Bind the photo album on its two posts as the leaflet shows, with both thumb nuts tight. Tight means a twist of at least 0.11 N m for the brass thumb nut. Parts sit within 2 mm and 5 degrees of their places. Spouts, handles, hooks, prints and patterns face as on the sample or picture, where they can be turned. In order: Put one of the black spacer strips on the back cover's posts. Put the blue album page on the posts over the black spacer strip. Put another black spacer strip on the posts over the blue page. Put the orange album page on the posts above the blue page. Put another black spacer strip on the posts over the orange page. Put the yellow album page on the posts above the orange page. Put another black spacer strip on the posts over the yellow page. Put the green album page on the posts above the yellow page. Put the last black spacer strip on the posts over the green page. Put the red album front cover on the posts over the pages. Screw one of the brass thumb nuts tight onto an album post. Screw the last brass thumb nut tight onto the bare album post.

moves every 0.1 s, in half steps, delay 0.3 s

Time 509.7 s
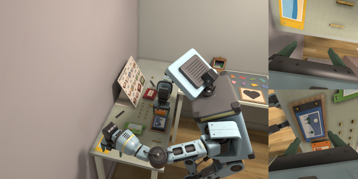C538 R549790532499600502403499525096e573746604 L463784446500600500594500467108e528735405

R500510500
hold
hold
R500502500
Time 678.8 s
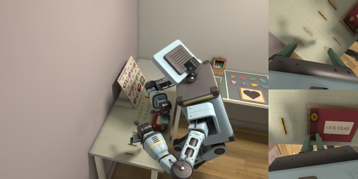C538 R551795509499600500518500598018e534758583 L507779464491594533597500525106e553730380

R500504500500568500500
R500504500499528498500
hold
hold
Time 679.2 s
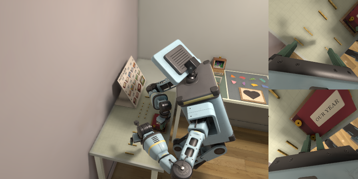C538 R551795510500600500575500566018e537764582 L507779464491594533597500525106e553730380

R500504500500500500500
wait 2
R500502500500484500510e484476505
R500500500500464500509e470448509
R500498500500434500500e455410512
R500496500500406500500e459404507
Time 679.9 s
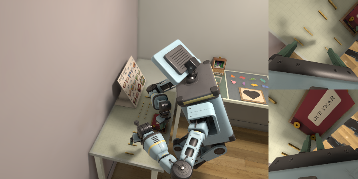C538 R551795509500600500578500563018e537763583 L507779464491594533597500525106e553731380

R498498501500394500500
R500498500499392498500
R500500500499394498500
R500500500500394500500e490468499
